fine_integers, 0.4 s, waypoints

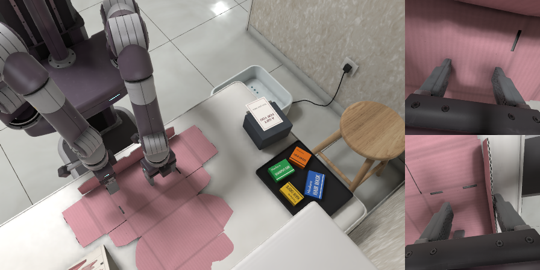R 375 -89 763, 7 0 -100, -100 0 -7, 70. L 435 57 712, 1 0 -100, -1 100 0, 70. Base. Camera 843 -113 1754, -37 30 -88, 60 80 2
37484,-8945,76260,-21804,21903,-777,7000,43490,5732,71239,-171,31362,-9,6975,0,0,0

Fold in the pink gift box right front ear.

36161,-16737,75061,-21858,21941,-786,7000,43229,5808,70204,1,31426,-2,7000,-12,1,1
